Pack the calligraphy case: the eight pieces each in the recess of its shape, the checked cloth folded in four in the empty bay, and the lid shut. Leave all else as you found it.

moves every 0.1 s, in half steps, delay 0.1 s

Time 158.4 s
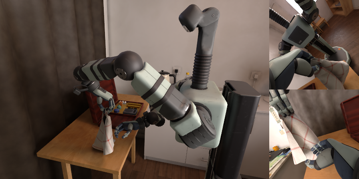C520 R484625428452531418414501551030t513518604i518561605m503560605r490561602e536611518 L468587422500600500400500504001t513464602i517452604m504450604r489453602e497525378

R483498474
R484498473e484504478
R486498471
R490500472
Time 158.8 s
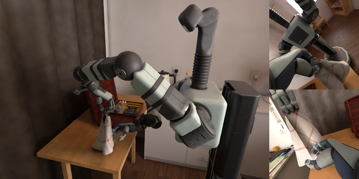C520 R479625423452531418414501551030t513518604i518561605m503560605r490561602e531612513 L468588422500600499400500504001t513464602i517452604m504450604r489453602e497525378

R495498472
R497498474
R502498483
R502500493
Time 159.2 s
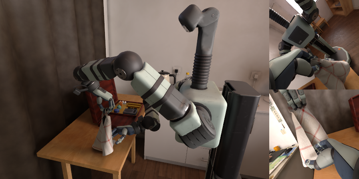C520 R477625417452531418414500550030t513518604i518561605m503560605r490561602e528613508 L468587422500600500400500504001t513464602i517452604m504450604r489453602e497525378

hold
Rt500502500i500499500m500498500r500499500
Rt500505500i500496500m500495500r500496500
R504498499m500495500
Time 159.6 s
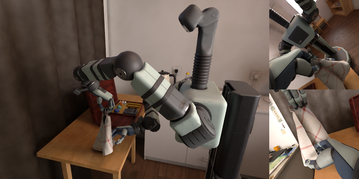C520 R477625417452531418414500551028t513519604i518560605m503560605r490561602e527613507 L468587422500600500400500504001t513464602i517452604m504450604r489453602e497525378

Rt500505500i500496500m500495500r500496500
Rt500504500i500496500m500495500r500496500
Rt500504500i500496500m500495500r500496500
Rt500504500i500496500m500495500r500496500
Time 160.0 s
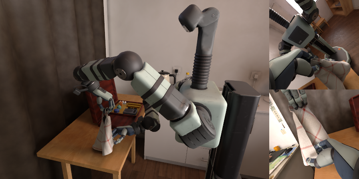C520 R477625417452531418414500551017t513525605i518555605m503553605r490555602e527613507 L468587422500600500400500504001t513464602i517452604m504450604r489453602e497525378

Rt500504500i500496500m500494500r500496500
Rt500504500i500496500m500494500r500496500
Rt500504500i500495500m500494500r500496500
Rt500505500i500495500m500494500r500496500
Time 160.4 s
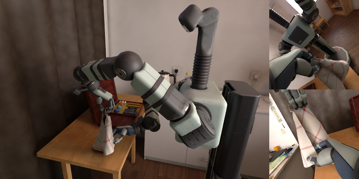C520 R477625417452531418414500551007t513529605i518551605m503547606r490551602e527613507 L468587422500600500400500504001t513464602i517452604m504450604r489453602e497525378

Rt500505500i500495500r500496500
Rt500505500i500495500m500497500r500496500
Rt500505500i500495500m500495499r500496500
Rt500506499i500494499r500496500
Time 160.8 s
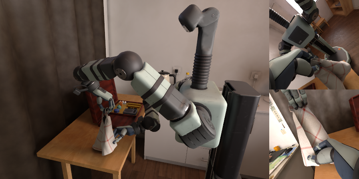C520 R477625417452531418414500551000t513532605i518546606m503543606r490546602e527613507 L468587422500600500400500504001t513464602i517452604m504450604r489453602e497525378

Rt500507499i500493498r500496500
Rt500506498i500496499m500497498r500495500
Rt500511496i499495498m501495497r500495500
Rt501515495i498492497m501494497
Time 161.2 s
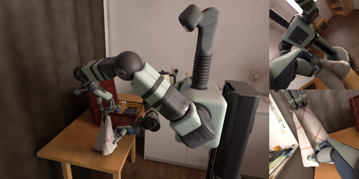C520 R477625417452531418414500551000t513532606i519545606m503542607r490541602e527613507 L468587422500600500400500504001t513464602i517452604m504450604r489453602e497525378

Rt501517494i499491497m501493497
hold
hold
hold
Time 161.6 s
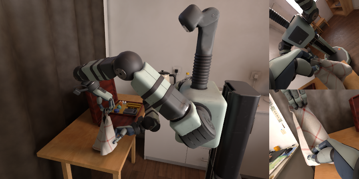C520 R477625417452531418414500551000t513533605i519544606m503542607r490538602e527613507 L468587422500600500400500504001t513464602i517452604m504450604r489453602e497525378

hold
hold
hold
hold
R504482507503494495500 L499490498499494498500
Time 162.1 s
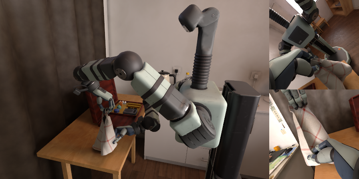C520 R477625417452531418414500551000t513533605i519544606m503542607r490538602e527613507 L468587422500600500400500504001t513464602i517452604m504450604r489453602e497525378

R505466517506488492500 L495482497497486497500
R506464521508488490500 L493480496495484497500
R507468519508488490500e501392558 L495480495495486497500
R507470519508488490500e499386542 L497480497497488497500
